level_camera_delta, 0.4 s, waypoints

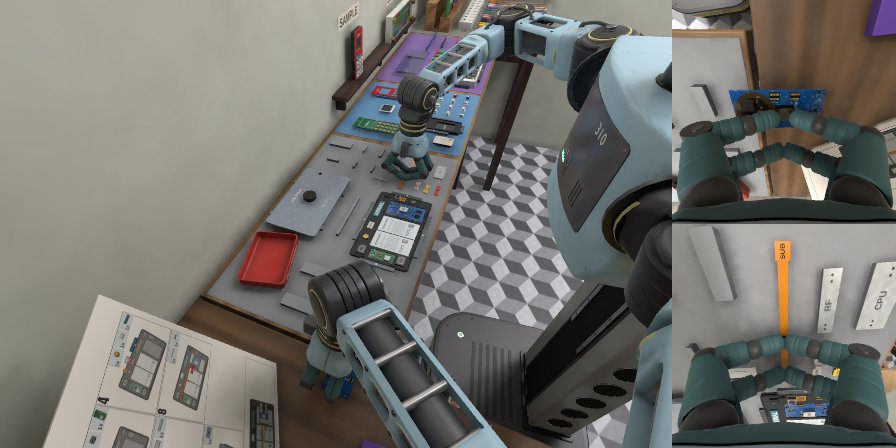R 146 588 700, -4 100 -8, 89 0 -46, 0, tips 19 -7 109, 19 7 108, -19 6 108, -19 -5 108. L -36 555 217, -13 99 5, -41 -1 -91, 8, tips 19 12 110, 19 -11 109, -19 -6 107, -19 6 107. Base. Camera 586, -4 73 68, 100 5 0

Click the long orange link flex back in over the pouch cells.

R496478486500500500501t500503497i500494496m500496497r500505497 L500500500500500500492t500496497i500507495m500504497r500496497 B500500500
